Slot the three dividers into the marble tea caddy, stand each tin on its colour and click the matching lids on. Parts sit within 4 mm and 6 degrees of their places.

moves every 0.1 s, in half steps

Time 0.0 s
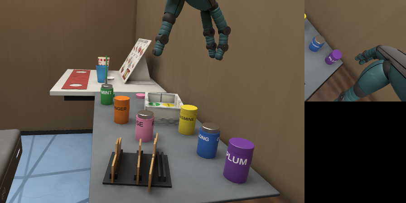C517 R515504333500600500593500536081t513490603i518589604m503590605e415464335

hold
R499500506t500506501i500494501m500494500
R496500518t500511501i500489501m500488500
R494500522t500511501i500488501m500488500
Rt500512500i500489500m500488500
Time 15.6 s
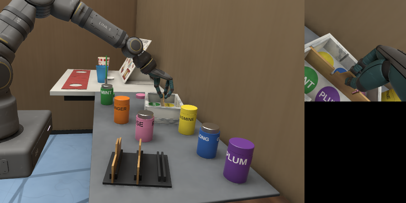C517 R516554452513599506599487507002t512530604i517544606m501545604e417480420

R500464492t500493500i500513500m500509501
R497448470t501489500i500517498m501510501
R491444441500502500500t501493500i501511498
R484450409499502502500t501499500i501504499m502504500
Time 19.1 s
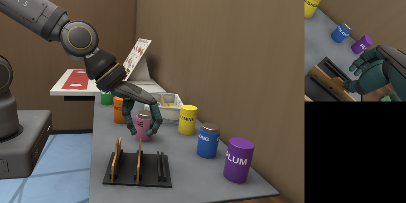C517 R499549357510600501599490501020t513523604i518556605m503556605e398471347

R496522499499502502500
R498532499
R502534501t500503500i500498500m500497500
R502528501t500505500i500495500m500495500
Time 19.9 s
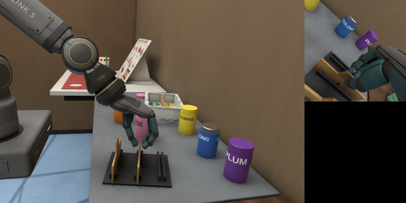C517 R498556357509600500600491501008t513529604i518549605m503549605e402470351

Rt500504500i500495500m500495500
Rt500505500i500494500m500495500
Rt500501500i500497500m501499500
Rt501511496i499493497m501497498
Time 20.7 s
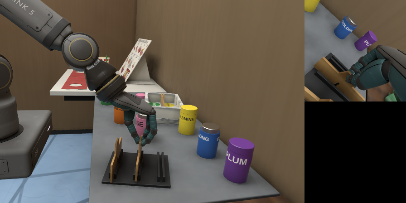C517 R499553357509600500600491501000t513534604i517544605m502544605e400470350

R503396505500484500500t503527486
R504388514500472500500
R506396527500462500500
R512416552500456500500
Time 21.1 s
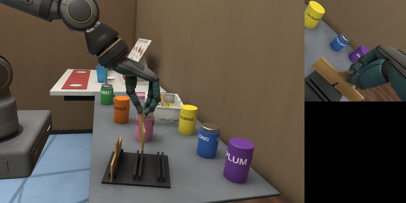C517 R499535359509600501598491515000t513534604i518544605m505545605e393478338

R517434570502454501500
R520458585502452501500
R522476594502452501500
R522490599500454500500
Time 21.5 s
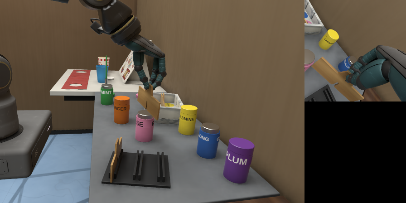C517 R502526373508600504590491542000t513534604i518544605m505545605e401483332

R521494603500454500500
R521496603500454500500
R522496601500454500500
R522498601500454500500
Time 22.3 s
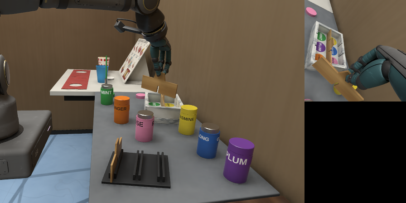C517 R509525408504600508554491584000t514534604i518544605m504544605e432491337

R522498601501454498500
R521496603501454498500t503527486m501490494
R521498603501454498500
R520508600500454500500
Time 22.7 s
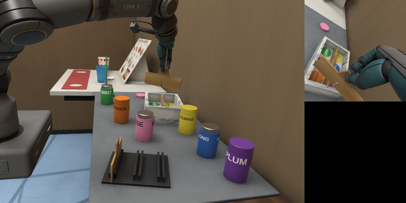C517 R513524426502600509528491595000t514534604i518544605m505544605e447496348

R519522596500454500500
R517548582500456500500
R513568567502462501500
R509572540502476501500
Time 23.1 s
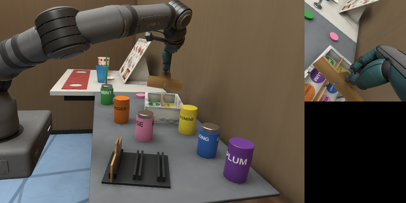C517 R516531441499600509502491600000t514534604i518544605m505544605e458503364

R502562520501488498500e518538510
R501538504501496498500e507522496
hold
R500504500
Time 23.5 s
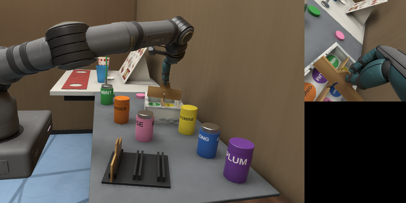C517 R516539444499600510496490599000t514534604i518544605m505544605e460508365

hold
hold
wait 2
R499498498
R499496498
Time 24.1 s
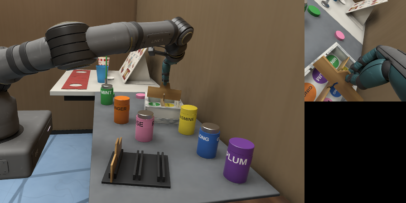C517 R516540444499600510497490599000t514534604i518544605m505544605e460508365

hold
R501498498
hold
hold
R499502498501496496500
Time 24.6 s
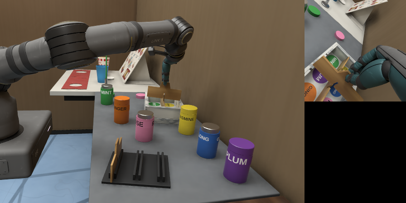C517 R516539444499600510497490599000t514534604i518544605m505544605e460508365

R499504498504492493500
R499506498505490491500
R500504500505490491500
R500506500
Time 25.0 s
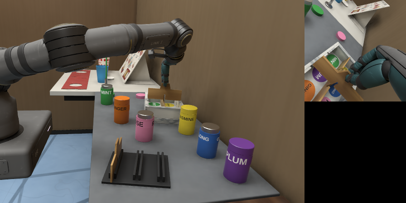C517 R516540443504599512491488599000t514534604i518544605m505544605e460509363

R500508500
R501512498
R500514500
R500514500
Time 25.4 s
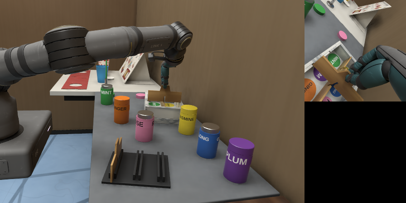C517 R516543444504599512490488599000t514534604i518544605m505544605e460510363

R500512500
Rm499489493
hold
hold
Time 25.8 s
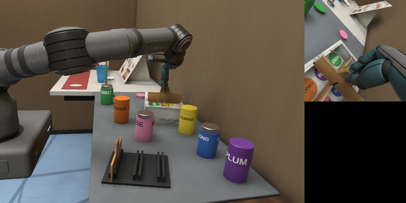C517 R516544444504599513490488599000t515534604i518544605m506544605e460511362

R498514499
R498526499
R498536499
R501538498
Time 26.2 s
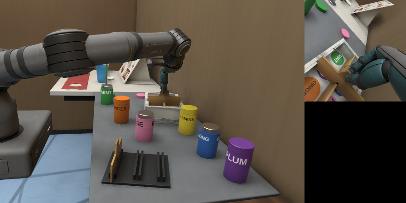C517 R516548444504599513490488599000t515534604i518544605m506544605e460512362

R500536500
R500532500
R502528501
R502526499
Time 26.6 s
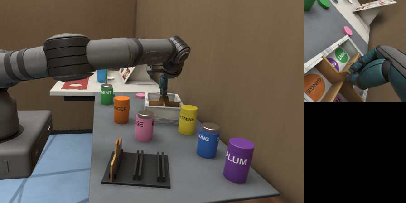C517 R516552444504599513490488599000t515534604i518544605m506544604e461514361

hold
hold
R500516500
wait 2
R500510500t501514494i499490496m499494497
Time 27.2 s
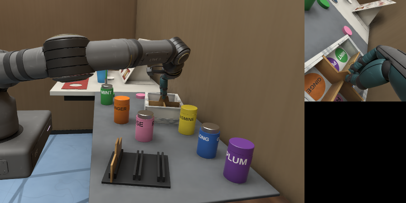C517 R516552443505599514490487599000t515534604i519544605m506544604e461514360

R500504500t500499500i500499500m500501500
R500502500i500501500
R501502498t500499500i500502500m501502500
R499500496t500499500i500502500m501503500
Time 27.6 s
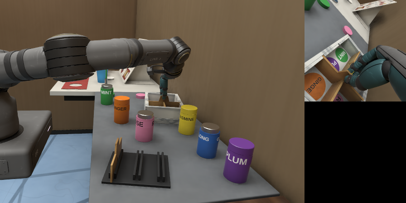C517 R516552443504599513490488599002t515531604i519547606m506545604e461514361

R499494496t500498500i500502500m501504500
R499476496t499495500i500506499m500507500e500496500
R497454495500504500500t499498500i499504499m499505501
R493432481500514500500t499494500i499507499m498508501
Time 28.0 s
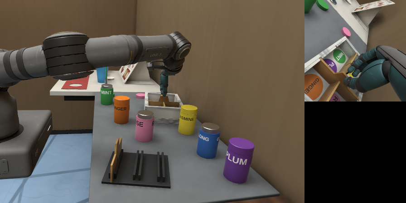C517 R516548443504599513491488599011t514528604i519551605m506551605e460513360

R488422465501528502500t499495500i499505500m498505501
R481432444501538502500
R475452430501544502500t499498500
R472476420499546502500m499500500
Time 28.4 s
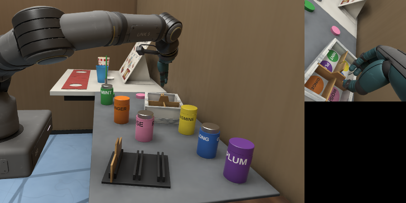C517 R512537433506599512514487598020t513523604i518556605m504556605e453504351

R470490418499546502500e423460422
R471498416501546502500e418464431
R471502416501546502500
R469502415501546502500
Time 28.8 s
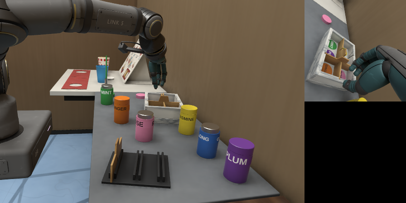C517 R507536418508599510541487590020t513523604i518556605m503556605e439496338

R469504415499546502500
R469504415499546502500
R471506416499546504500
R471506416501546504500
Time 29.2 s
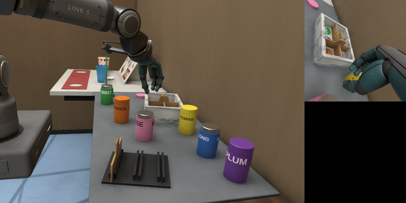C517 R502537403510599508564488575020t513523604i518556605m503556605e421488333

R471504416501546502500
R472504414501546502500
R471504416499546502500
R471504416499546502500
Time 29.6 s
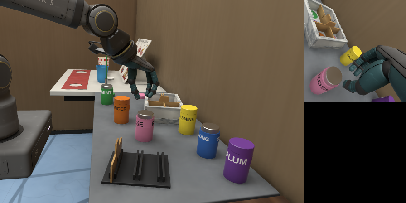C517 R497538388511599506583488554020t513523604i518556605m503556605e405482333

R471504416499546502500
R472504414501546502500
R472506414501546504500
R471508416499546504500
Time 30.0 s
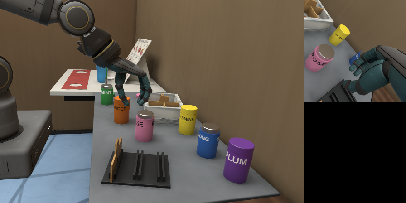C517 R491539373510599503595489529020t513523604i518556605m503556605e391478338

R473512417499546504500
R472524419499542502500
R474538421499538502500
R480548442499526502500
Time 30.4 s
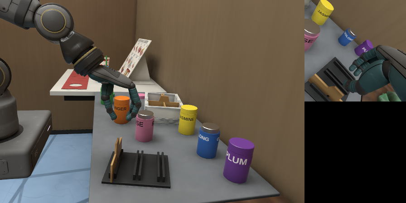C517 R487543359510599501599490505020t513523604i518556605m503556605e383475346

R489548467
R497534489500504500500
R501518498
hold
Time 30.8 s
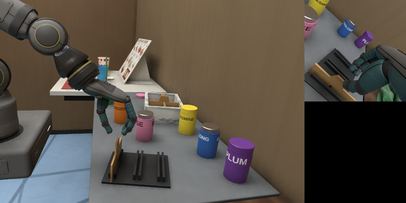C517 R485549357510600501600490501020t513523604i518556605m503556605e383473349

hold
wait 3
R504502501
hold
hold
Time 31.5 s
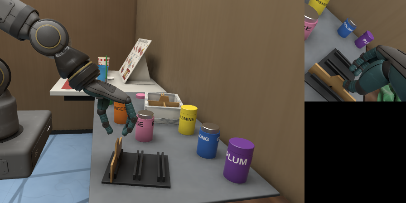C517 R486549357510600500600490501020t513523604i518556605m503556605e384473349

hold
hold
R502510501500504500500
R501522502499506502500
R501530502
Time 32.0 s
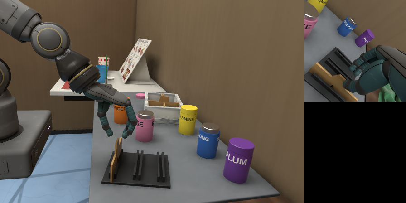C517 R486551357509600500600491499020t513523604i518556605m503556605e385472351

R501532502t500502500i500498500m500497500
R502526501t500505500i500496500m500495500
R502520499m500495500
Rt500504500i500496500m500494500
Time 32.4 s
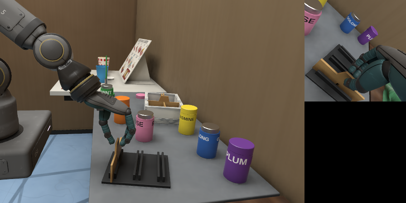C517 R486556357509600500600491499011t513527604i518552605m503551605e389469354

Rt500504500i500496500m500494500
R502500501t500504500i500496500m500494500
R502500501t500504500i500496500m500494500
Rt500504500i500495500
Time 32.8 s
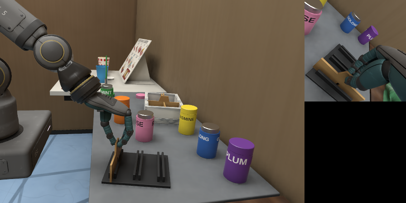C517 R486556357509600500600491499003t513531605i518547605m503545606e390469354

Rt500499500i500495500m500499499
Ri500495500
R502498501t501512496i499495497m501494497
R502480501t502524490i499489494m501491496
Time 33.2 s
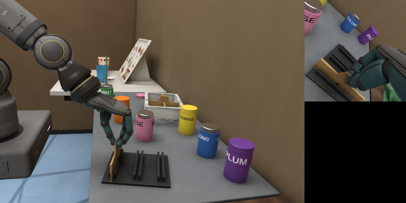C517 R486556357509600500600491499000t513531604i518544605m504543605e390469354

R502456501t504531485i498485491m501489495
R503420503500490500500m500488494
R505394510500480500500t503527486m499487493
R510388528500466500500i497485492
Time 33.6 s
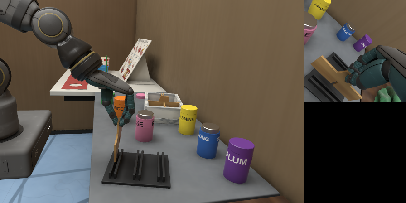C517 R487542358509600500599491506000t514533604i519544605m506544606e383475347

R516400551502460501500
R523426576502454501500
R530450595500452500500
R533470606500452500500
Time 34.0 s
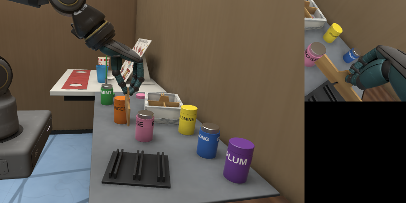C517 R490529371509600503594491532000t514533604i518544605m504543606e386481336

R535484613500452500500
R534492615502454501500
R534494615500454500500
R535494613501454498500
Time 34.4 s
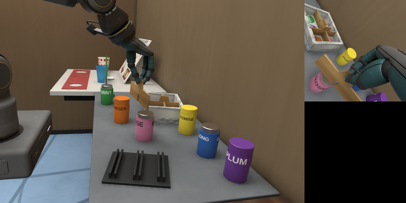C517 R496527391507600505581491557000t514533604i518544605m504543606e402481335

R535494613501452498500
R534494615502452499500
R534494615502452501500
R534494615500452500500
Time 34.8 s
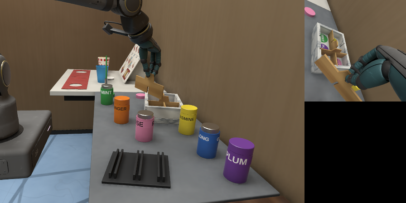C517 R502526411505600507562491578000t514533604i518544605m504543606e421483337

R534494615500454500500e614532545
R534494615501454498500
R532492614502454499500
R532492614501452498500
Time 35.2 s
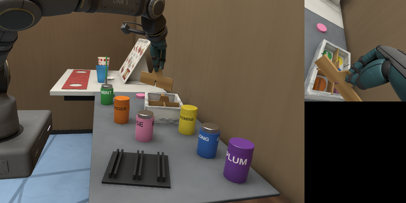C517 R508525431503600509537491592000t514533604i518544605m504543606e440489347

R532494614500452500500
R534504615501452498500
R532518610502454499500m500487492
R525544595501460498500
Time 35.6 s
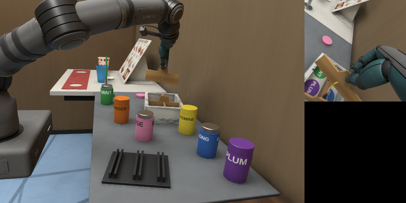C517 R514527451500600510509490599000t514533604i518544605m504543606e456497366

R519566575500468500500
R513572546500478500500
R508564523
R502538507
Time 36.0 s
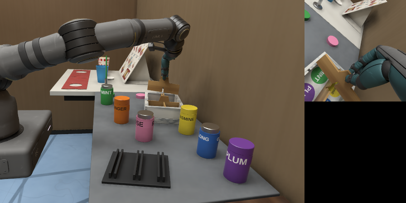C517 R516538459499600509497491600000t514533604i517545605m503542605e461506378

R500518500
hold
hold
hold
Rt501526487m501488493
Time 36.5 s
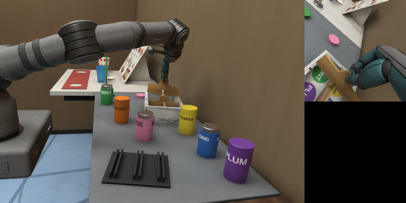C517 R516540459499600509497491600000t514533604i517545605m503542605e461507378

hold
R499496498
hold
hold
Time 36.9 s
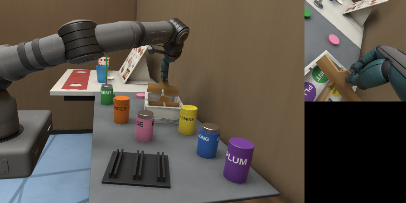C517 R515540459499600509497491600000t514533604i517545605m504542605e461507377

hold
R499486498501492498500
R498476499499486496500
R498478499500480494500
R498490501500480492500
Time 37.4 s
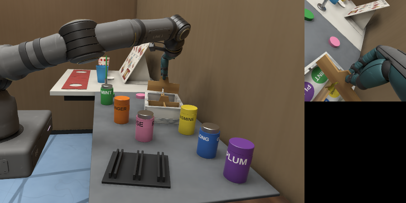C517 R515537459501600509490491599000t514533604i517545605m504542605e461506379

R498510499500480494500
R498522499500482494500
R500520500e505520504
Re504514501
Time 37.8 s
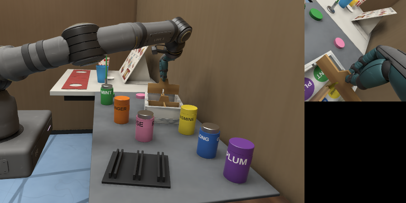C517 R515539459504599510479491597000t514533604i517545605m504542605e462508381

hold
hold
hold
R501502498
R501504498501500502500
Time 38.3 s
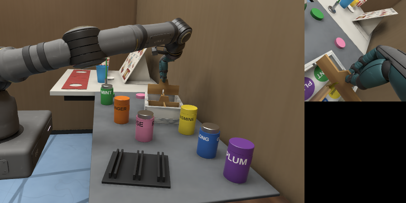C517 R515540459504599510479491597000t514533604i517545605m504542605e462509381

R499508498
R499510498
R499512498
R501514498t500526487m501487492
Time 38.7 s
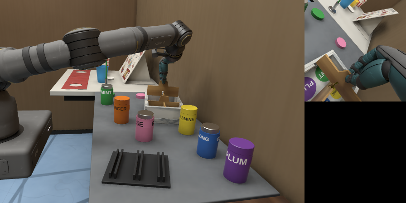C517 R515542459503599510479491597000t514533604i517545605m504542605e463510380

R501514498
R501512498
R500508500
hold
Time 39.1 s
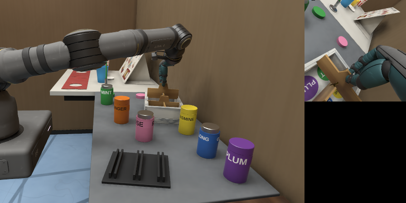C517 R515544459503599510479491597000t513533604i517545605m503542605e463511380

hold
hold
R501512498
R501524498
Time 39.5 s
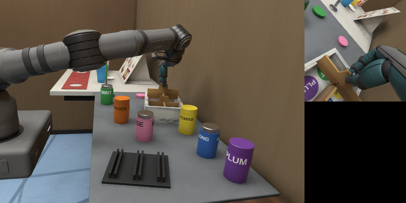C517 R515545459503599510479491597000t513533604i517545605m503542605e463511380

R501534498499500502500
R501538498
R501534498
R501530498
